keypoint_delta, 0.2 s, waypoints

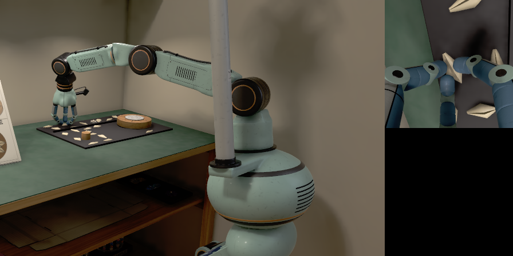R -469 493 1814, -6 95 31, 16 31 -94, 11, tips 0 -11 145, 14 6 146, -12 5 146. Base. Camera 518, 2 25 97, 100 -9 0

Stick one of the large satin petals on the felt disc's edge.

R500496500502503490498497510t500500500i495499499m504499499 B500500500
